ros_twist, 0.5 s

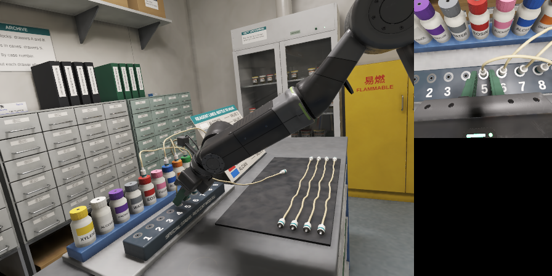R 761 28 72, 67 0 -74, 0 -100 0, 23. Base. Camera 331 519 356, 53 -82 -19, -85 -52 -13

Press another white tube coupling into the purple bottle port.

twist: {linear: {x: -0.076, y: -0.055, z: 0.069}, angular: {x: -0.17, y: 0.27, z: 0.16}}
gripper: {position: 0.023}
cmd_vel: {linear: {x: 0.000, y: 0.000}, angular: {z: 0.000}}
